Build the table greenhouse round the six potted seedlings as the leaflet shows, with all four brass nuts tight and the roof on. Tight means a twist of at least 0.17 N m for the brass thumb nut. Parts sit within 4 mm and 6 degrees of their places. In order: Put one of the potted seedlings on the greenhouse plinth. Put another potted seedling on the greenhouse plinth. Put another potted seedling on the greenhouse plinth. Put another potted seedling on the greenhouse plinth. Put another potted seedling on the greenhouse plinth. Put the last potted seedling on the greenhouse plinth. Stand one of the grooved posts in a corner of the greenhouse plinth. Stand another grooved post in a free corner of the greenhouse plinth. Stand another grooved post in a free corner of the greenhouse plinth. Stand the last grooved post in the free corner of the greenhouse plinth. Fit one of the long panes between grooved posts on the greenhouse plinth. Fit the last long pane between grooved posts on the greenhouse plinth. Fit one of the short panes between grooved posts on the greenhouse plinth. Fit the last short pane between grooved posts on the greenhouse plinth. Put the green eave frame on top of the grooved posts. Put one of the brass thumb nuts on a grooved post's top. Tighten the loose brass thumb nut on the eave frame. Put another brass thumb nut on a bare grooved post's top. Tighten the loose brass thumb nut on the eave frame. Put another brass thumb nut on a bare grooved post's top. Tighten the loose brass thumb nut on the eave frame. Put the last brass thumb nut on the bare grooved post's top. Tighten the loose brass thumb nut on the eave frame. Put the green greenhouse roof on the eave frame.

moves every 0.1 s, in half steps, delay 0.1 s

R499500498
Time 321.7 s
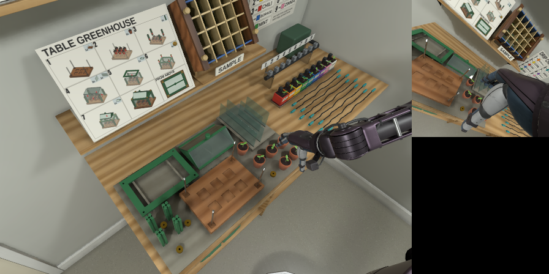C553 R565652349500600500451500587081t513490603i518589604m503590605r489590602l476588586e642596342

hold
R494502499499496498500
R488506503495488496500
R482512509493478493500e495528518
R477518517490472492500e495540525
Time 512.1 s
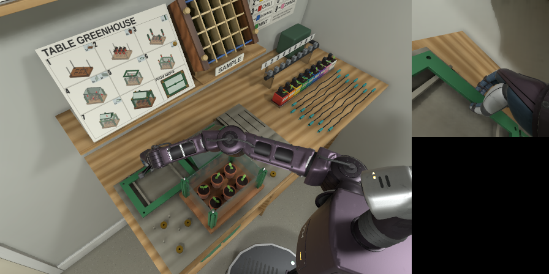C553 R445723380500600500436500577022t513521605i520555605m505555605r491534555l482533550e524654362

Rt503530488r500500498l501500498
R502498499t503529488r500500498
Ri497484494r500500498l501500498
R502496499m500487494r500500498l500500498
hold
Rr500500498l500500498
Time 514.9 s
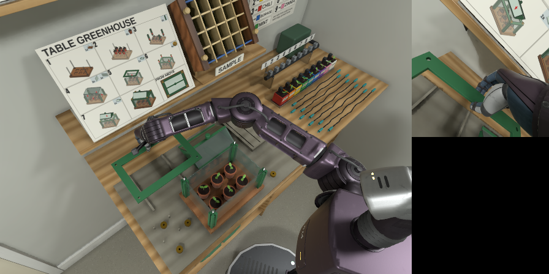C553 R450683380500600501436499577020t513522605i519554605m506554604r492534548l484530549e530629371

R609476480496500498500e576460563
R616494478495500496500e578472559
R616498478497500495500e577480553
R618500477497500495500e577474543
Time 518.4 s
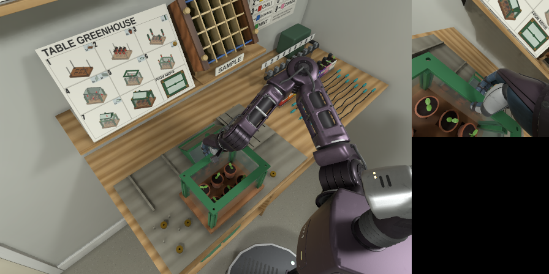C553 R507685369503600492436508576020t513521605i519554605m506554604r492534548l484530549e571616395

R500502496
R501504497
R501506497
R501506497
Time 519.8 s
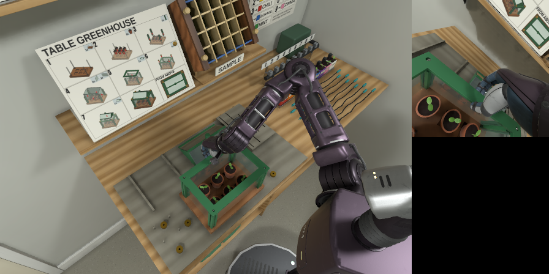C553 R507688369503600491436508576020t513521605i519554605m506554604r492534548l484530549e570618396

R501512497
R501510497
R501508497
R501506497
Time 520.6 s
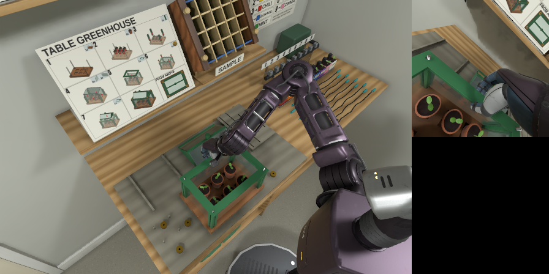C553 R507691369502600492436508576020t513521605i519554605m506554604r492534548l484530549e569620396

hold
hold
hold
hold
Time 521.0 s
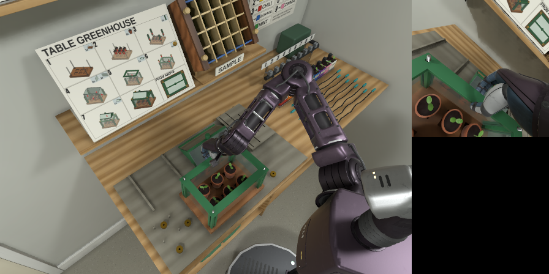C553 R507691369503600491436508576020t513521605i519554605m506554604r492534548l484530549e569620396

R501496497500500500500t502523492i499488496m499491496l500499501
Rt501508498i500496499m500497499
Rt500499500i500501500m500501500l500501500
Rt500497500i499503500m500503500l500501499
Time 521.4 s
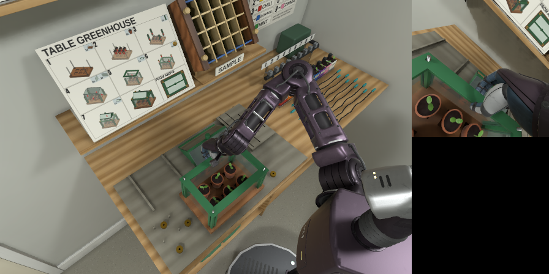C553 R507691369503600492436508576021t513520605i520554605m506554604r492534548l483529550e569619396

Rt500496500i499505500m500505500
Rt500490499i500512500m500512500r500499502l500501500
Rt500493500i501510500m500509501r500499505
Rt500496500i501506500
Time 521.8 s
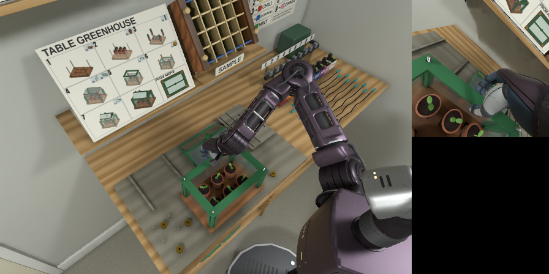C553 R507691369503600491436508576032t513515605i519560605m506560604r492534549l483530549e569619396

Rt500501500l500501500
R501488497r500500502l500501500
R498466494t500501500r500500502
R483454477501498502500
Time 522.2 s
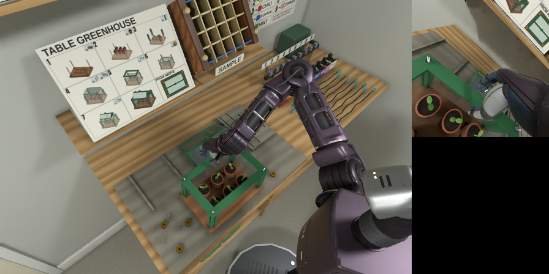C553 R507690369503600491436509576041t513512604i520566605m506566605r492533553l482532549e570619396

R459462448504492502500l500501501
R437478424504488502500e416468450
R428490413504486502500r500500501e407472440
R426496410504486502500
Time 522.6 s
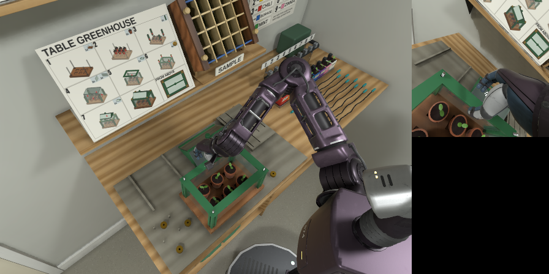C553 R500683361502600493433506574041t513512604i520566605m506566605r492533555l482532550e561614391

R429498410504486502500
R431502411504486502500e419480419
R432506413504486502500e425482413
R431516414505488504500e431498418
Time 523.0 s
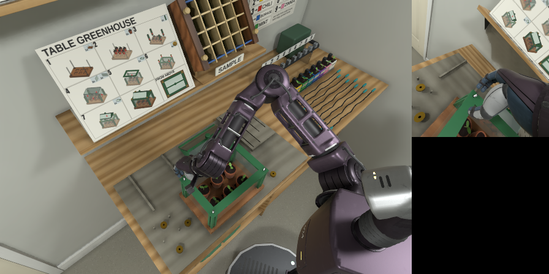C553 R487683346502600496427504568041t513512604i520566605m506566605r492533556l482533550e543610376

R433534417504488502500
R441554426502488503500
R452574440502490503500
R465590456502492503500
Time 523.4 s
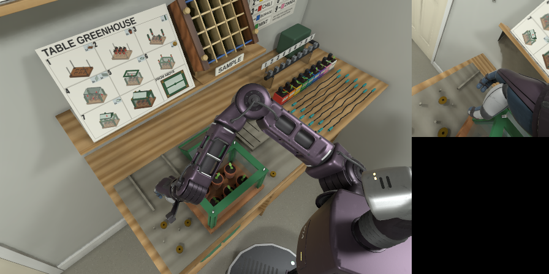C553 R472689328501600499420502560041t513512604i520566605m506566605r492533556l482533550e529614361

R479602471
R489602483e473586484
R497588495e486580500
R502564499e493564504
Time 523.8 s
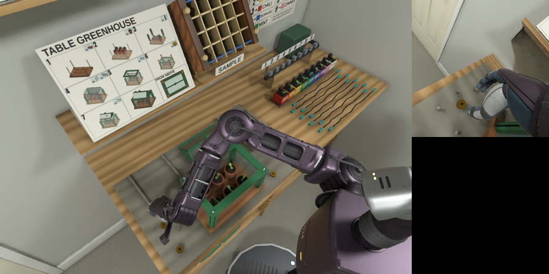C553 R466708321500600500418500558041t513512604i520566605m506566605r492533556l482533550e521629354

R503538501e499548510
R502520499
hold
hold
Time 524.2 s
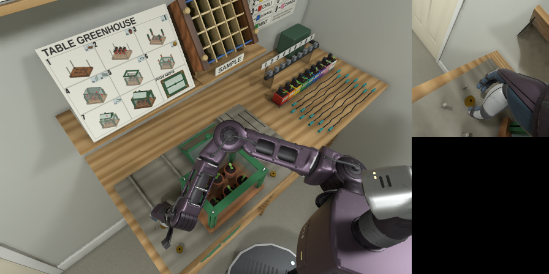C553 R466717321500600500418500558041t513512604i520566605m506566605r492533556l482533550e520639355

R502498499
hold
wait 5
R503508498502498499500t500505500i500495500m500495500
R503518498
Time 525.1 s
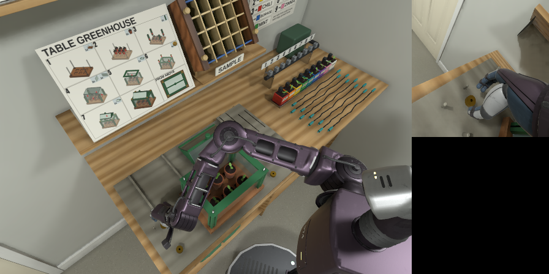C553 R466718321500600500418500558041t513512604i520566605m506566605r492533556l482533550e520639355

R503526498t500505500i500495500m500495500
R503526498t500504500i500495500m500495500
R502520499t500504500i500495500m500495500
R501514497t500504500i500495500m500495500
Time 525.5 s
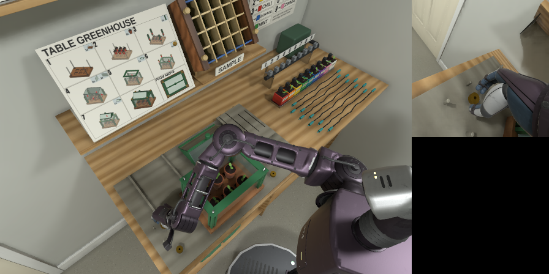C553 R466723321500600501418500557030t513518605i520560605m506560605r492533556l482533550e520643355

R501508497t500504500i500495500m500495500
Rt500504500i500495500m500495500
Rt500505500i500495500m500495500
Rt500501500i500499500m500499500
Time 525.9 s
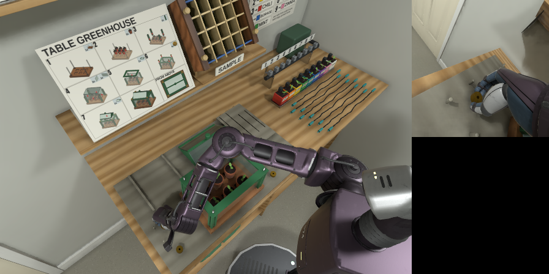C553 R466725321500600501418500557020t513522605i520554606m506554605r492533556l482533550e519644354

Rt500507498i499497499m499498499r500501499l500500499
Rt501512496i499495498m499495497r500500498l500500498
Rt501516495i499493497m499493497r500500497l501500498
Rt502514496i499492497l501500498
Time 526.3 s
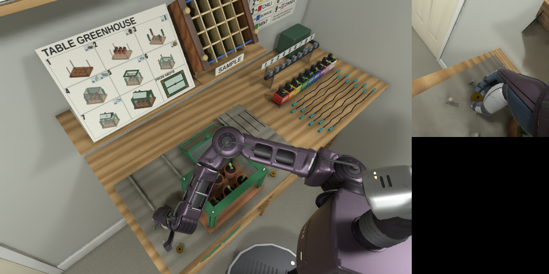C553 R466725321500600501418500557017t513523604i520554605m505553605r492534554l482533549e519644354

Rt501514496i499491497r500500498l501500498
Ri499491498m500493498r500500498
Rr500500498l500500498
Rr500500498l500500498
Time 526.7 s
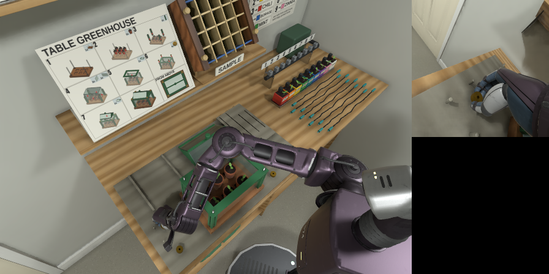C553 R466725321500600501418500557016t512524604i520553605m505552605r492533552l483533547e519644354

hold
Rt502515496r500500498l500501498
R502496499
R502484499
R502466499r499501499l500501499
R502442496e504458507
